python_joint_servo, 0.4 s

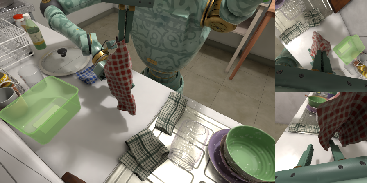R joints 93 34 -94 116 -107 27 -35, 462 73 383, 8 88 -47, 92 11 36, 47. L joints 156 23 -109 102 152 -101 146, 485 87 597, 26 5 -96, 68 -72 15, 3. Torso joints 195. Base. Camera 770 325 810, -55 -37 -75, -58 82 2
right.servo_j([1.626, 0.591, -1.633, 2.028, -1.863, 0.469, -0.617])
right.gripper.move(0.047)
left.servo_j([2.730, 0.402, -1.903, 1.779, 2.653, -1.760, 2.546])
left.gripper.move(0.003)
torso.move(0.195)
base.move(0.000, 0.000, 0.000)

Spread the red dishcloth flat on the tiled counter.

right.servo_j([1.615, 0.561, -1.633, 2.004, -1.894, 0.468, -0.593])
left.gripper.move(0.005)
